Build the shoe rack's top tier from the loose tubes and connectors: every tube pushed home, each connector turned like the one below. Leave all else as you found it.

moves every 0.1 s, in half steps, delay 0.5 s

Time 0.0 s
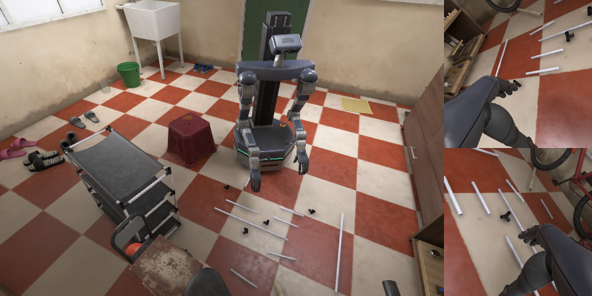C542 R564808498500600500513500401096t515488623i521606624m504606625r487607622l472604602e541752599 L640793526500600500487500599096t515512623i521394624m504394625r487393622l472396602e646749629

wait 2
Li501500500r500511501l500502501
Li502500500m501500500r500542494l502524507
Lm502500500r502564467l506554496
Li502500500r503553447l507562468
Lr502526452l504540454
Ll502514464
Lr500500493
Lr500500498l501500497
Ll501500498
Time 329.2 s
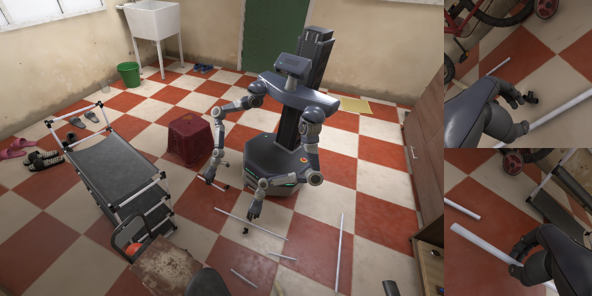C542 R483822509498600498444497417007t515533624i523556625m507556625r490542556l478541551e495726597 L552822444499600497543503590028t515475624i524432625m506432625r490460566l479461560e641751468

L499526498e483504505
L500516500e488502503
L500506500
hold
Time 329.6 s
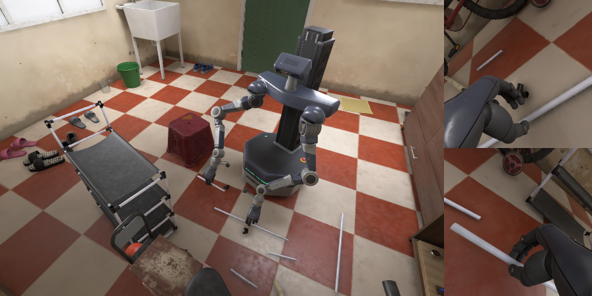C542 R483822509498600498444497417007t515533624i523556625m507556625r490542556l478541551e495726597 L552837443499600498543503590028t515475624i524432625m506432625r490460566l479461560e635753470

hold
Lt501495500i500505500m500505500
hold
Li500505500m500505500
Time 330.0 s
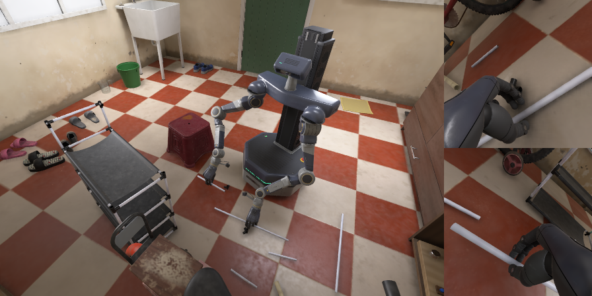C542 R483822509498600498444497417007t515533624i523556625m507556625r490542556l478541551e495726597 L552845443499600497543503590028t514475624i524432625m506432625r490460566l479461560e631754471

Lt501494500i500505500m500505500
Li500505500m500505500
L502500499t501494500i500505500m500505500
Lt501493500i500506500m500506500
Lt501493500i500506500m500505500
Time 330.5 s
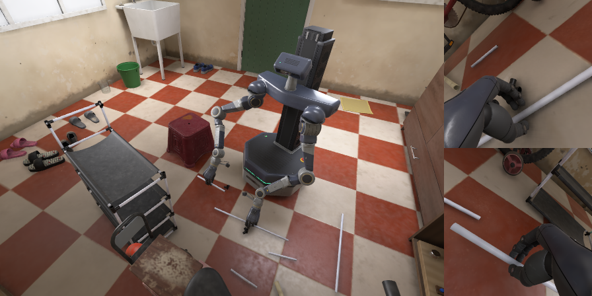C542 R483822509498600497444497417007t515533624i523556625m507556625r490542556l478541551e495726597 L552845443499600498543503590026t514475624i524434625m506434625r490460566l479461560e631754471

Lt501492500i500506500m500506500
Lt501493499m500506500
L502500499t501491498i499503499m500502499
Lt501487496i498504498m500503497r500500497l500500498
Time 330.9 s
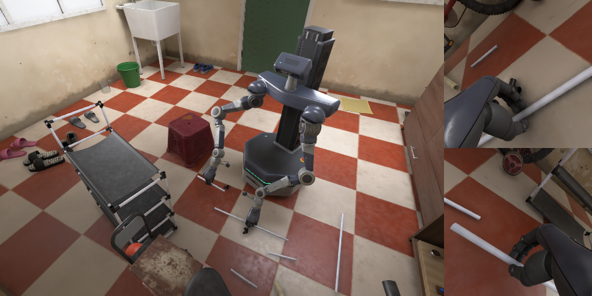C542 R483822509498600497444497417007t515533624i523556625m507556625r490542556l478541551e495726597 L552845443499600498543502590017t514472625i524440626m506440626r490460566l479461560e632754471

Lt501486495i498505497m500504496l501500497
Lr500500497
L500498500t501488496r500500497l501499497
Lr500500497
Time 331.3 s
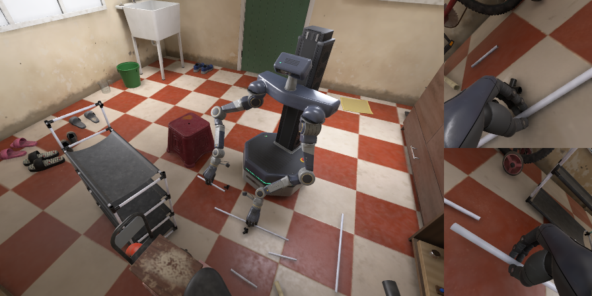C542 R483822509498600497444497417007t515533624i523556625m507556625r490542556l478541551e495726597 L552844443499600498543503590009t515469626i525446626m506446626r490460566l479461560e632754471

L500500500
Lr500500497l500500498
hold
hold
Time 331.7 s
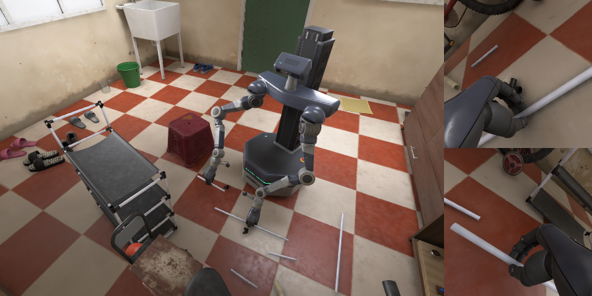C542 R483822509498600498444497417007t515533624i523556625m507556625r490542556l478541551e495726597 L552845443499600497543503590007t515467625i524445626m507445625r490460563l479461557e632754471

L500494500m499506497r500499498l500499498
L500486500
L500476500
L500468500r500499499l500499499
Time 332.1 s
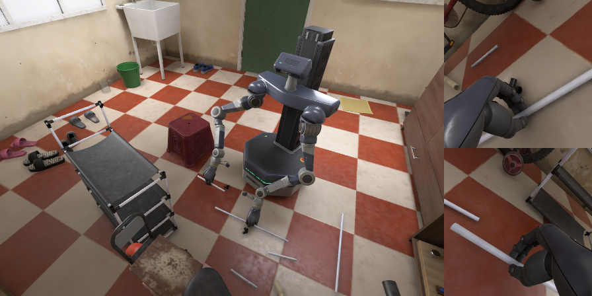C542 R483822509498600498444497417007t515533624i523556625m507556625r490542556l478541551e495726597 L552845443499600497543503590007t514467625i524445625m507445625r490460560l479460555e632754471

L500460500
L500454500
L500448500r499499499e516490487
L500442500e517488484
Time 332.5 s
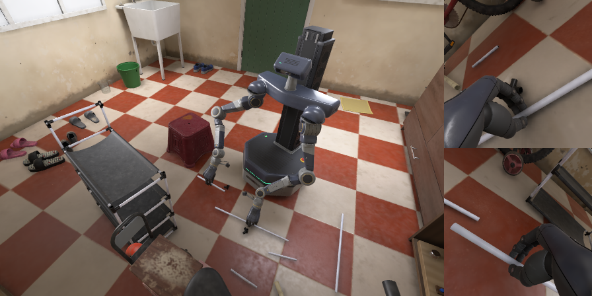C542 R483822509498600498444497417007t515533624i523556625m507556625r490542556l478541551e495726597 L552843443499600497543503590007t514467625i524445625m507445625r490459558l479460552e632754471

L500438500e516490487
L500442500e514490487
L500464500e507494491
L500488500
